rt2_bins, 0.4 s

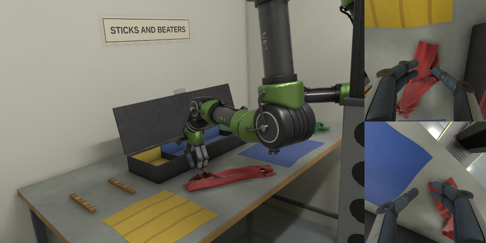R 300 -194 879, 4 1 -100, -70 72 -1, 26, tips 0 -22 146, 12 21 147, -12 21 147. L 420 130 885, 0 0 -100, 98 -18 0, 27, tips 0 22 146, 12 -22 147, -12 -21 147. Base. Camera -289 822 1295, 72 -65 -24, -68 -73 -8

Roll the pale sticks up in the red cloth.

0 123 130 123 131 125 77 203 128 128 128 128 128 128 128 128 128 128 128 128 128 128 128 202 128 128 128 128 128 128 128 128 128 128 128 128
